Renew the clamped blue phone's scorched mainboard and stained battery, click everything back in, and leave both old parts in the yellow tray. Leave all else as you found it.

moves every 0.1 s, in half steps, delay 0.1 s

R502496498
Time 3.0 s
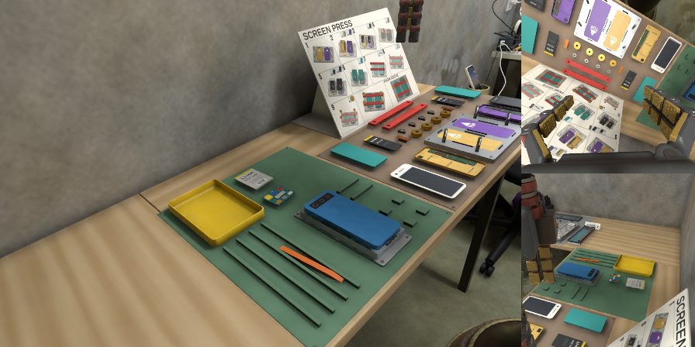C531 R581547463500600499463499407132e627401408

R494500485500502500500
R484506466500504500500
R471516443500508500500
R459522424500510500500
R454528415500512500500
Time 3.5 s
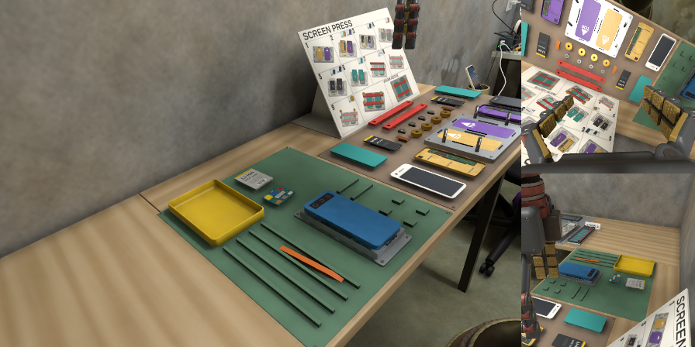C531 R576551453501600499458500409132e623401404

R452528413500512502500
R454530413500512502500
R454530413500510502500
R454530413498510502500
R452530413498512502500
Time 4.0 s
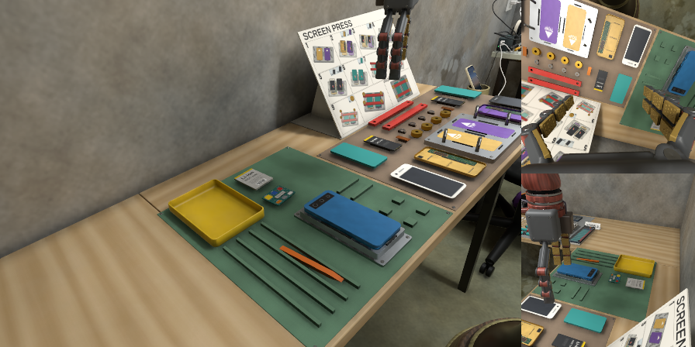C531 R563559430501600500449501414132e614404396

R452532413498512502500
R454534413498512502500
R454534415498512502500
R454534415498512502500
R454534415498512502500
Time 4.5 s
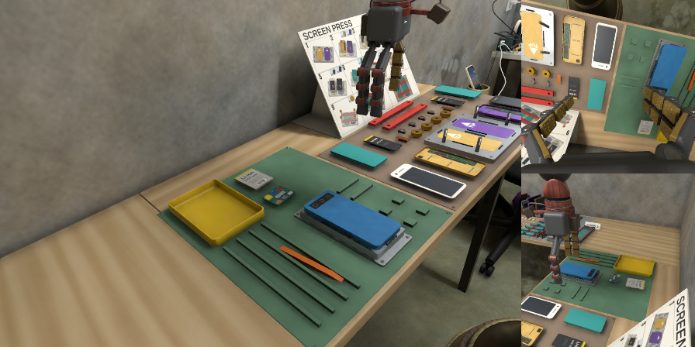C531 R550569407501600501439501421132e602410388

R452536415498512502500
R452538415498510502500
R454538415498510502500
R454538415498512502500
R452538415498512502500
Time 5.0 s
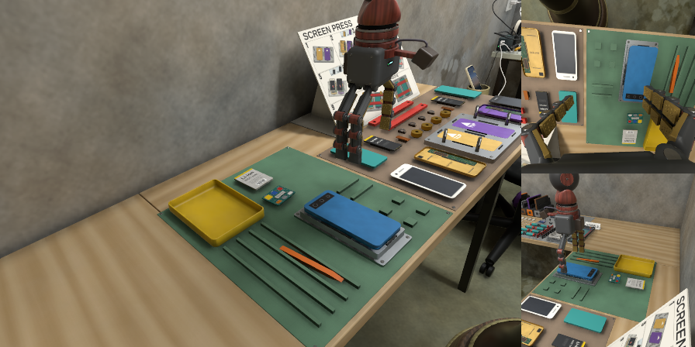C531 R538579385501600501431501428132e589418376

R455536421498512502500
R459534426498510502500
R467528441498508502500
R477522458498506502500
R487510477
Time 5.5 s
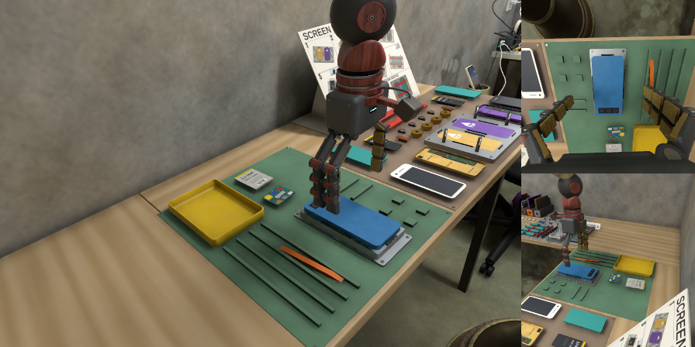C531 R528588367501600501425502434132e580427366

R497502492
hold
hold
hold
hold
R502496502
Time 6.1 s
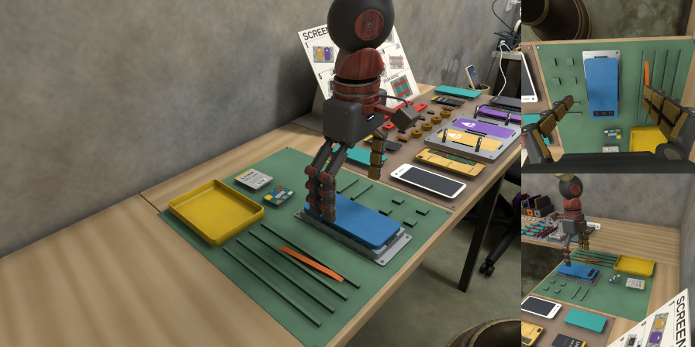C531 R527589366500600501425501434132e580428366

R504494502
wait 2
R502496502
R502496502500500500460
R502500504500500500460
R505504506498500500460
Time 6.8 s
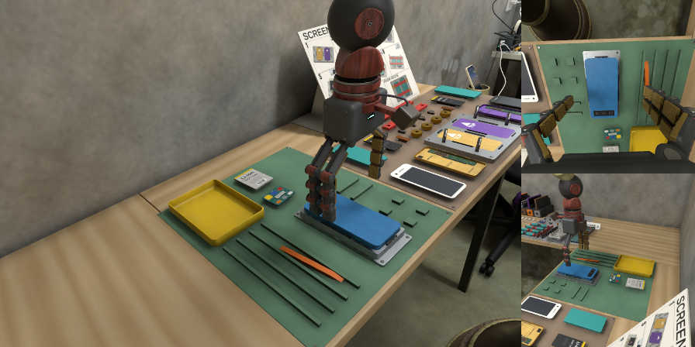C531 R527589367500600501425501434132e580428366

R505512507
R505516509500502500460
R507520511
R506520513
R505516511
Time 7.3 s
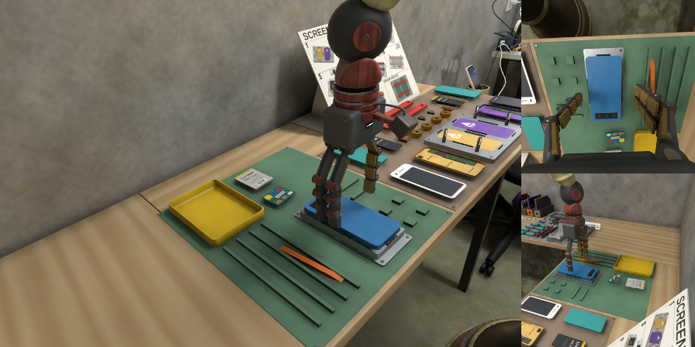C531 R528594369501600500424501435095e578431367

R505512509
R507510505
R504510502
R502508500
R502506500
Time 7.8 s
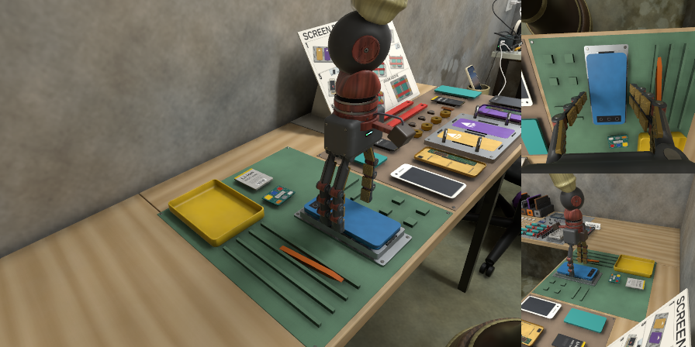C531 R528598370501600500424501435088e576434368

R502504502
hold
hold
R502496500498502502478
hold
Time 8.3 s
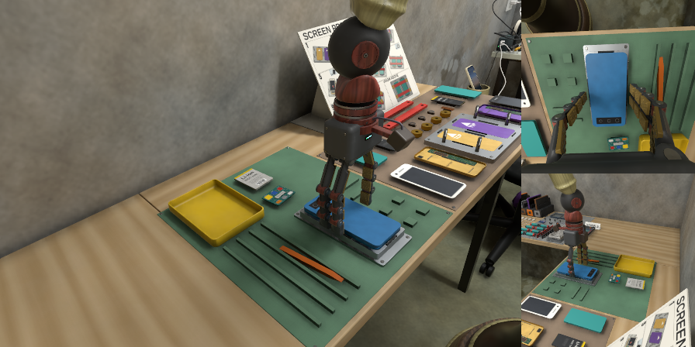C531 R528599370500600500424500435088e576435368

R502496502500500500500
hold
hold
hold
hold
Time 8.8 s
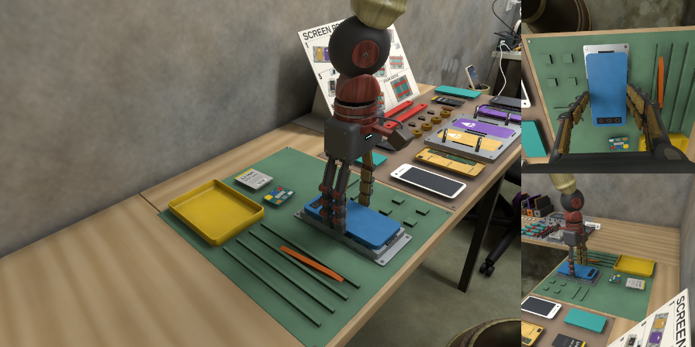C531 R528599370500600500424500435075e576435368

hold
R502496500
R502492500
R502486500
R502480500
R504482500
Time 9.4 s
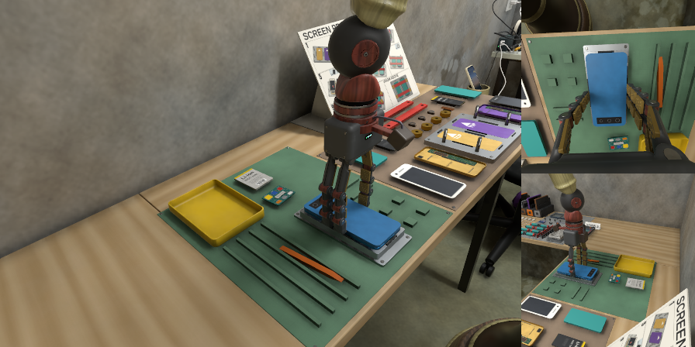C531 R528597370500600500424500435075e577433368

R504486502
R502486502
hold
hold
hold
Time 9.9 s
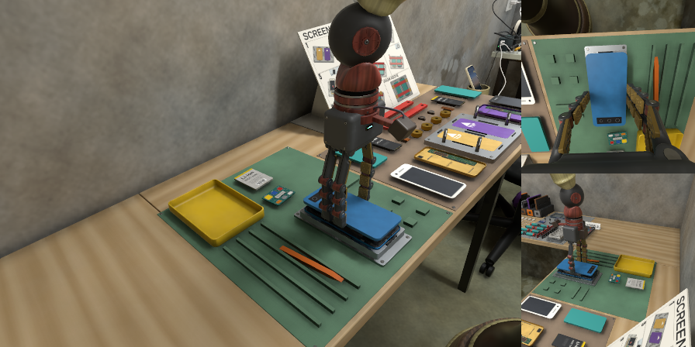C531 R528595370500600500424500435075e577432368

R500496498
R486492485
R466488470
R442492450
R427496438
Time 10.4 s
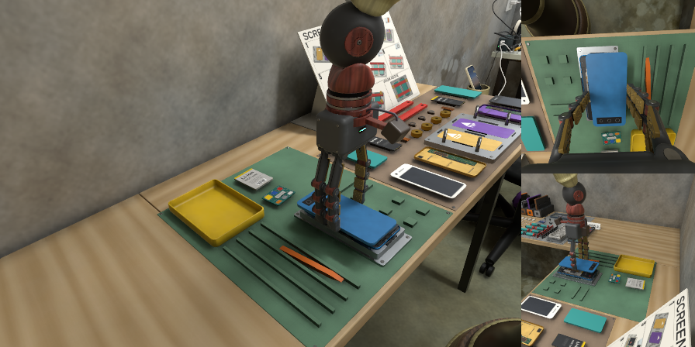C531 R521594364500600500424500435075e575434364

R422504430
R422506432
R431504439
R438500447
R453516459
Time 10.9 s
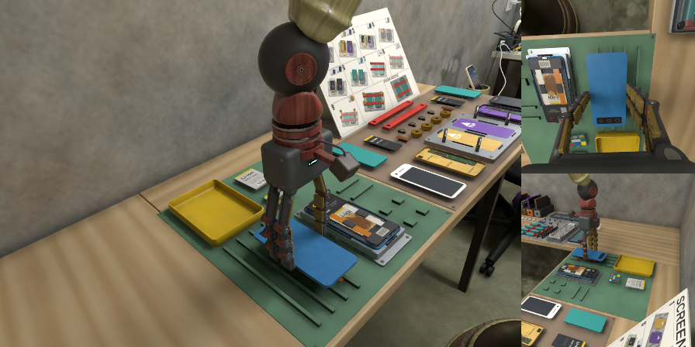C531 R501596347501600500424501435075e568444354

R469532473
R486532487
R496516496
R504506502
R504500502500500502510
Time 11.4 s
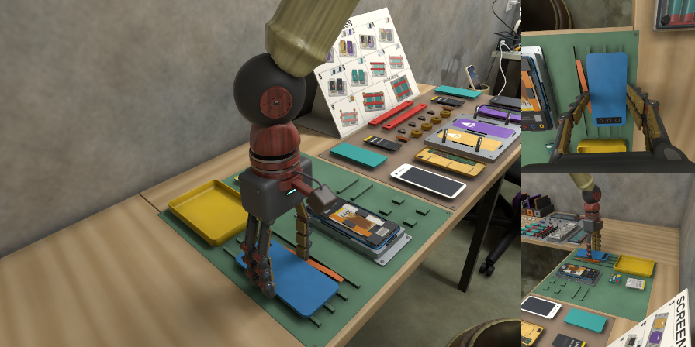C531 R497602343500600500424500435075e564451352

R504498502500500502509
R502498500
hold
hold
hold
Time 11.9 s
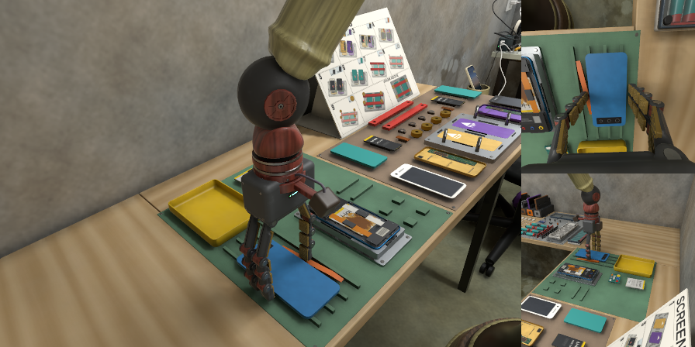C531 R497603343500600500424500435084e564451352

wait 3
R502490502
R505484506500500500489
R515474522
R531472545
R546468569
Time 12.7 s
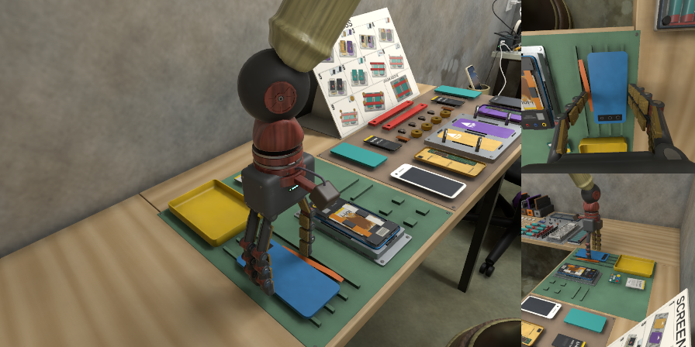C531 R498600346500600500424500435082e566447355

R558470588
R563474595
R563480593
R556488586
R549496577
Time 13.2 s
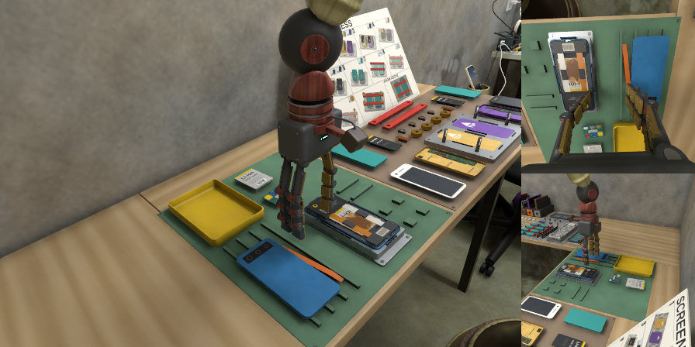C531 R513594369499600499424499435073e573436369

R541504560
R527508541
R514506521
R507500505
hold
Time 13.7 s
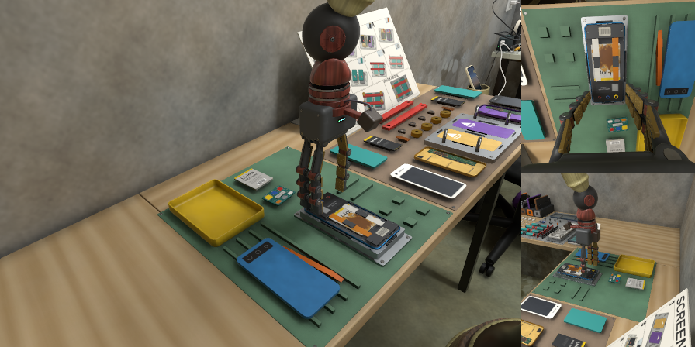C531 R520595380500600500424499435073e575435374

hold
R502506502
R502514502
R504516500
R502508500
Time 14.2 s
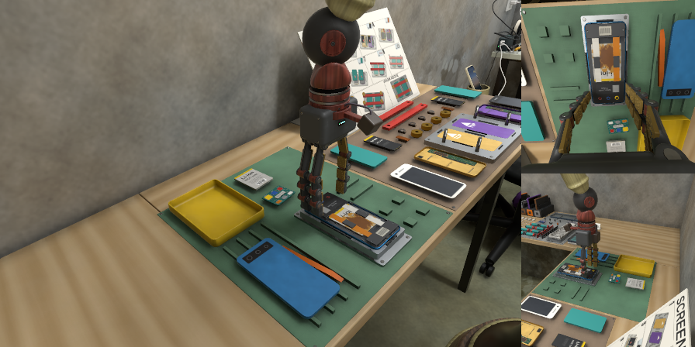C531 R520598380500600500424500435073e574437374

R502502500
hold
R502496502500500500485
hold
hold
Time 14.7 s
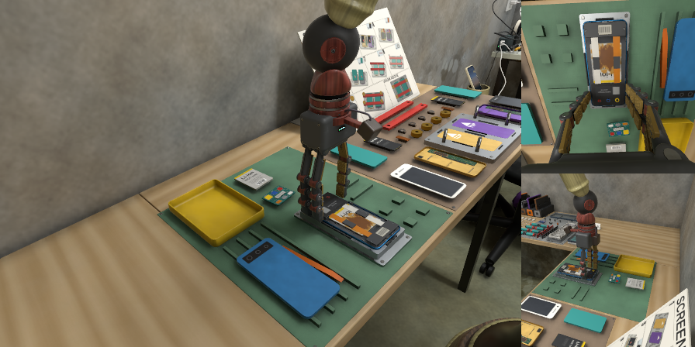C531 R520599380500600500424500435073e573438374

hold
hold
hold
hold
hold
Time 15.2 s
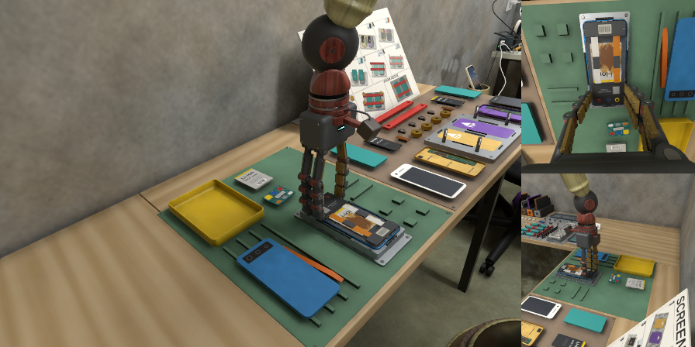C531 R520599380500600500424500435065e573438374

hold
R504492500
R504486500
R504484502
R502484502
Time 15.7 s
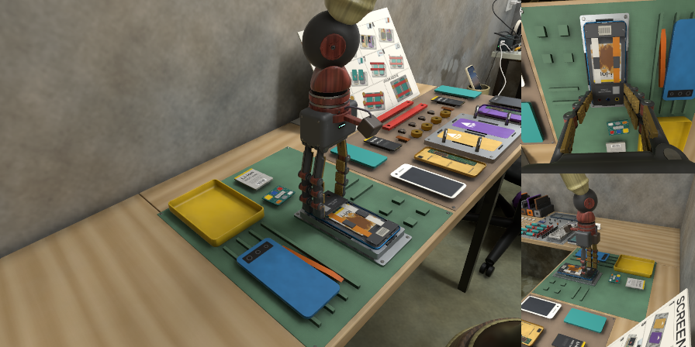C531 R520597380500600500424500435065e574436374

R502484502
R502484500
hold
hold
hold
